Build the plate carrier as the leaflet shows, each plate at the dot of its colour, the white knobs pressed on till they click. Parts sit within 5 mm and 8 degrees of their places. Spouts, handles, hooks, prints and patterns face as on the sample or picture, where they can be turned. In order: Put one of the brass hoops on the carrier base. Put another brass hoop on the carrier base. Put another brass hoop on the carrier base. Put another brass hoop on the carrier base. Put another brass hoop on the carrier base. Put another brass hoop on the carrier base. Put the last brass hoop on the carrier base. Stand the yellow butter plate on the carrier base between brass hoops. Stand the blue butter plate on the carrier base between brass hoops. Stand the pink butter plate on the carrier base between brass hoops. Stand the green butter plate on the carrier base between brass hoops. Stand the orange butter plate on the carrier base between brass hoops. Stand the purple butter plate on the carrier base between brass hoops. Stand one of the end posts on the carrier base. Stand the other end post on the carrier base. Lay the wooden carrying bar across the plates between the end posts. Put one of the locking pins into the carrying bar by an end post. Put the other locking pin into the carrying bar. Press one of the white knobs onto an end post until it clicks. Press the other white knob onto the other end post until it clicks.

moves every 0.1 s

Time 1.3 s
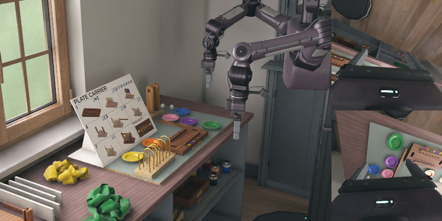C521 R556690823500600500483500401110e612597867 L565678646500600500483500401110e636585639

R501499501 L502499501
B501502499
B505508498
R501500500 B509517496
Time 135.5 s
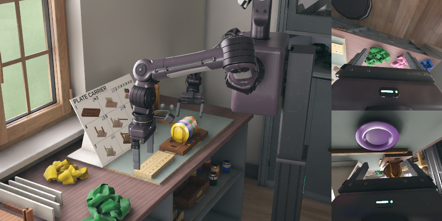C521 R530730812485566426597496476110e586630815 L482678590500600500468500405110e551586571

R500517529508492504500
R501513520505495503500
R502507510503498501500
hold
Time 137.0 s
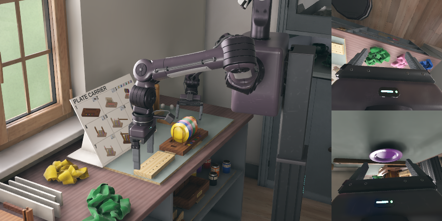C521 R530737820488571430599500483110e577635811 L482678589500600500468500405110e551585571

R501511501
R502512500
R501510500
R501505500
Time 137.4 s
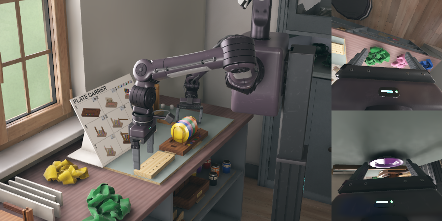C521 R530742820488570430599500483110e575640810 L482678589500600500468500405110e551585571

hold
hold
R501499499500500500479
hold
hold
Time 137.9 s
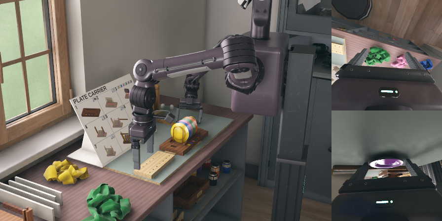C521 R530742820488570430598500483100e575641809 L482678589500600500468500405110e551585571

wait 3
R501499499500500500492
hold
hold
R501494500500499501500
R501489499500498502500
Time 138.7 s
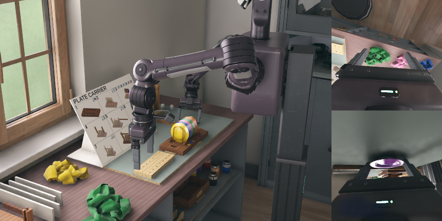C521 R530741820488570430599500483094e575640810 L482678589500600500468500405110e551585571

R501484495501495506500
R502481491501490511500
R502479486502484517500e512483507
R501480482503480522500e515486506
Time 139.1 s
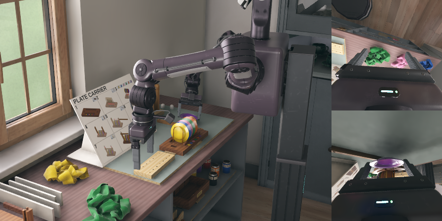C521 R530734817487570430599517499094e581632813 L482678589500600500468500405110e551586571

R501480480503477525500e516487506
R502480480503476526500e517490506
R502480480503476526500e517493505
R502480479503476526500e518496503
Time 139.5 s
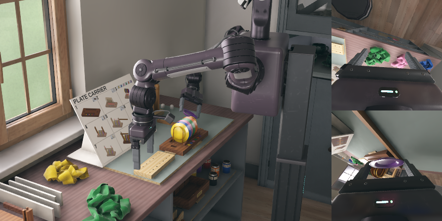C521 R531725808485569429579552533094e590627816 L482678589500600500468500405110e551586571

R502480479503476527500e518494503
R502480480503476527500e516492502
R501480480504477527500e517496503
R502481479504477526500e516497502
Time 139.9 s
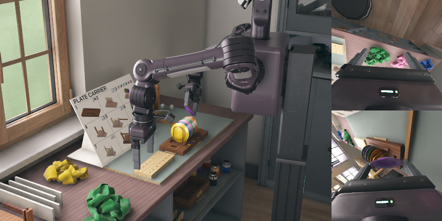C521 R531717799484567427535573559094e599624817 L482678589500600500468500405110e551585571

R502481480504477526500
R501480480504477527500
R502480480504477527500
R502481479504477527500
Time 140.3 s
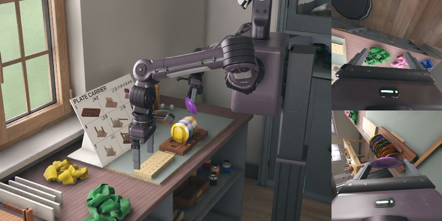C521 R531708790483565426482571568094e607622817 L482678589500600500468500405110e551585571

R502481479504478528500
R502483480504478528500
R502488481504479526500
R501494483504481523500
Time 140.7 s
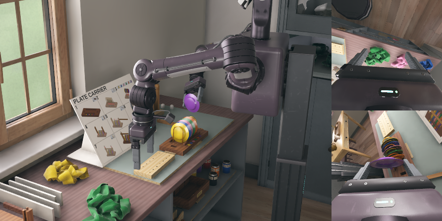C521 R531701781481563425434549557094e613622816 L482678589500600500468500405110e551585571

R501501486503485518500
R501506490502490513500
R501508495501495507500
R501507498
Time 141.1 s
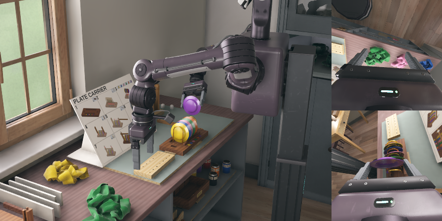C521 R531703776481562424417531546094e613623816 L482678589500600500468500405110e551586571

R501504499500500501500
hold
hold
R502500500
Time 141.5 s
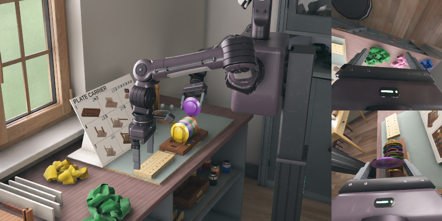C521 R531705776480562424417530546094e613623816 L482678589500600500468500405110e551586571

R502501501
R502505502
R502509501
R501512501
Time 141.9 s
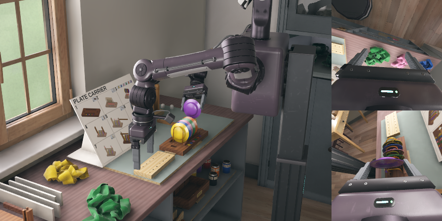C521 R532708777481562424417531546094e612623816 L482678589500600500468500405110e551586571

R501515501501500500500
R501520500
R501525499
R500528499500500500500
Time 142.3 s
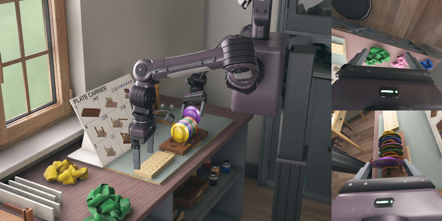C521 R532718776481563424417531546094e607624817 L482678589500600500468500405110e551586571

R500527498
R500520498499500501500
R500514498498500501500
R500510498498500501500
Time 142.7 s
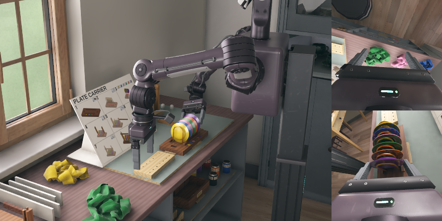C521 R531727776481561423416531545094e601627817 L482678589500600500468500405110e551586571

R500508499
R501504500
R502504500
hold
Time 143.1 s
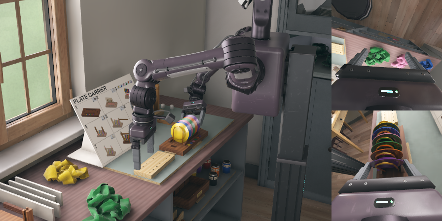C521 R531727775480560422416530545094e600628817 L482678589500600500468500405110e551586571

hold
R502503500
R502502500501500500516
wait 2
R501502500
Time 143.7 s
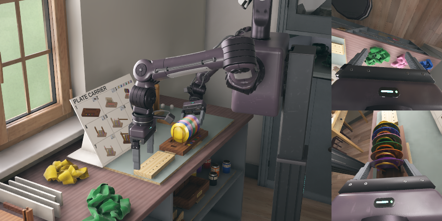C521 R531727775480560422416530545094e600628817 L482678589500600500468500405110e551586571

hold
hold
hold
hold
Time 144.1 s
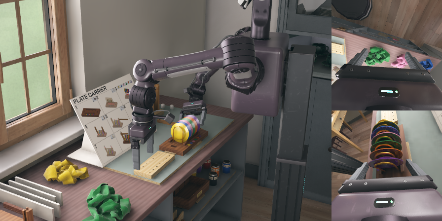C521 R531728775480560423416530545110e600628817 L482678589500600500468500405110e551586571

hold
R502495504
R502489508500501499460
R500482513501503497460
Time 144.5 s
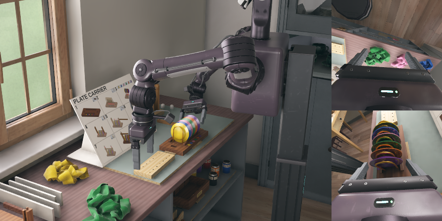C521 R531726777480560423417531546110e602627817 L482678589500600500468500405110e551585571

R496477517503505496460
R489476523506509492500
R481476528508513488460
R474478532510517486460
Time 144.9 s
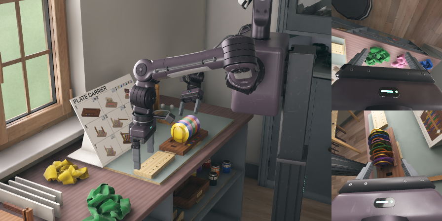C521 R526715787478569431428536559077e605624817 L482678589500600500468500405110e551585571

R471481535511521484460
R470483537512523485471
R469483537512524486500
R469483538512525488500
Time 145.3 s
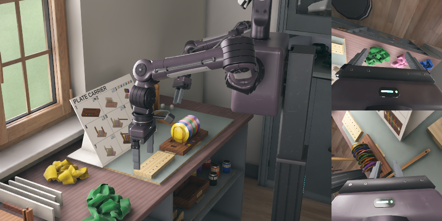C521 R512708804475585453462537585034e598620817 L482678589500600500468500405110e551586571

R469482538512526489500
R470482538512527490500
R469482538512527492500
R469482538512528494500
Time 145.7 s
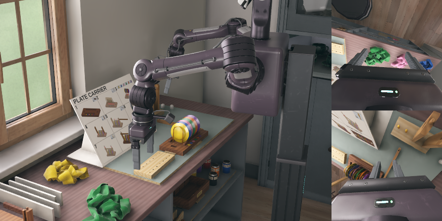C521 R499700822475595479505523597034e586616815 L482678589500600500468500405110e551585571

R470483537512528496500
R472488536512527497500
R475494533511524498500
R481501526509519500500
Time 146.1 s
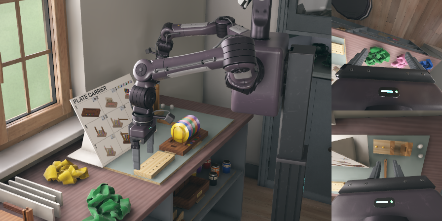C521 R486694838477597505545506589034e571614810 L482678589500600500468500405110e551585571

R487505518507513500500
R494504510504507500500
hold
hold
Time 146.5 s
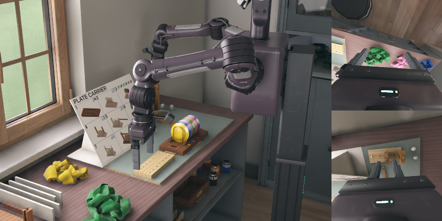C521 R482696843479597514556500583034e565615807 L482678589500600500468500405110e551585571

hold
hold
hold
hold
R502500500
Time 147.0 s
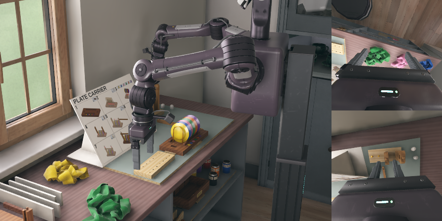C521 R482696843478597514556500583034e566615807 L482678589500600500468500405110e551585571

R502500500
hold
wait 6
R501504500
R500509501
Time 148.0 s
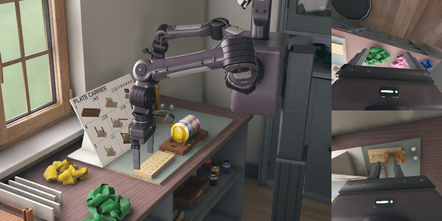C521 R482697843478597514556500583034e565616807 L482678589500600500468500405110e551585571

R498514502
R497517503499500501500
R496520503
R497520503
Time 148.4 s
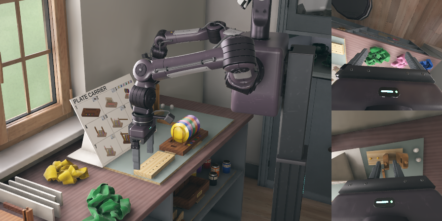C521 R480704844478597513556501583034e562620805 L482678589500600500468500405110e551585571

R497517501
R499512501
R500506500
hold
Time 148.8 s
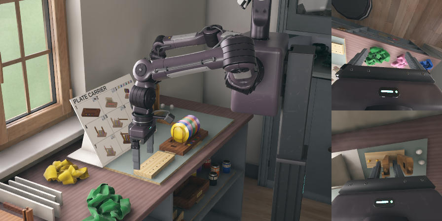C521 R479710845478597513556501583034e559623803 L482678589500600500468500405110e551585571

hold
R502499500500500500473
hold
hold
hold
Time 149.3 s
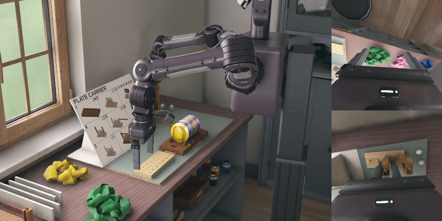C521 R479710845478597513556501583015e559623803 L482678589500600500468500405110e551585571

hold
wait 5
R502498499
hold
hold
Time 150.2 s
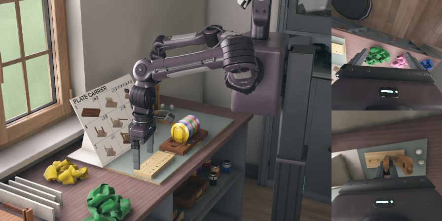C521 R479710845478597513556501583013e559623803 L482678589500600500468500405110e551585571

hold
R502494499
R502488499
R502482499
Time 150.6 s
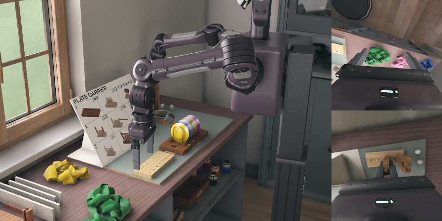C521 R479707845478597514556501583013e560622804 L482678589500600500468500405110e551585571

R502478497
R504478489e507485504
R508480480
R512483468500499500500
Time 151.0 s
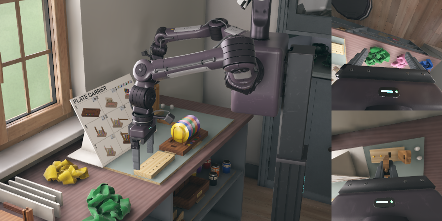C521 R481698838478596514556501583013e565616807 L482678589500600500468500405110e551586571

R514485458
R516487453
R516488450500499499500
R516489449
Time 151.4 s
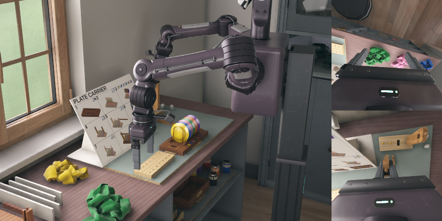C521 R487692817477596514554501584013e575613811 L482678589500600500468500405110e551586571

R516489449500499500500
R517488449
R517488449499499499500e497488497
R516488449499499499500e492479493
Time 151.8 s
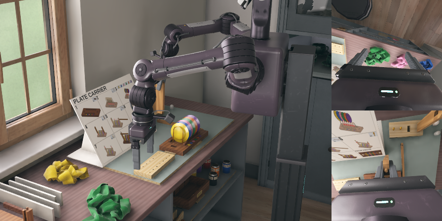C521 R493687794477596513553501585013e577610812 L482678589500600500468500405110e551585571

R516488449500499500500e491476491
R516489450500499500500e489474488
R516489450e486470484
R517488450500499499500e484474483
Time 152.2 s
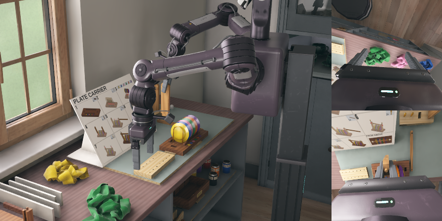C521 R500682771477596513552501585013e573598807 L482678589500600500468500405110e551586571

R517489451e482475480
R516495453e480481480
R514504456499499500500e478490481
R512518462
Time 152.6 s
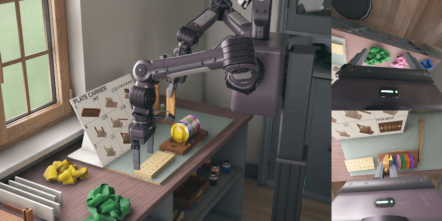C521 R506682751477596513551501586013e564590798 L482678589500600500468500405110e551585571

R510530469
R508537477
R506538484500499500500
R505533490
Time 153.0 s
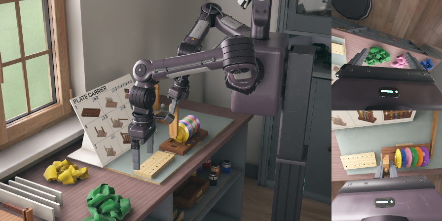C521 R508699741478597513550500586013e552596792 L482678589500600500468500405110e551585571

R503525494
R502516498
R502510500
hold
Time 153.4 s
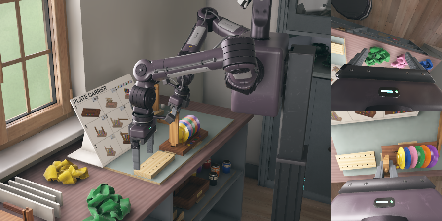C521 R509706740478597513550500586013e549601790 L482678589500600500468500405110e551585571

R501501501
hold
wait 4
R501499502
hold
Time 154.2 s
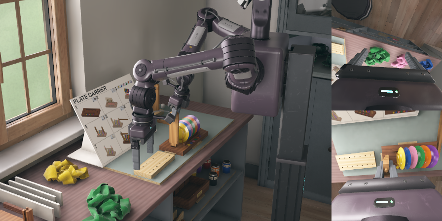C521 R509706740478597513550500586013e549601790 L482678589500600500468500405110e551585571

hold
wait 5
R501501501
R501502501
R501502501
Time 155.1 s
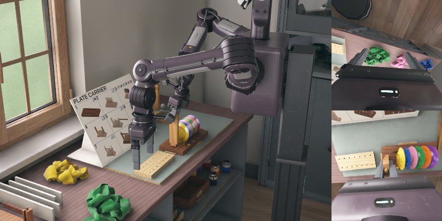C521 R508706740478597513550500586013e549602790 L482678589500600500468500405110e551585571

R502502500
R503502499
R502504500
R502507500
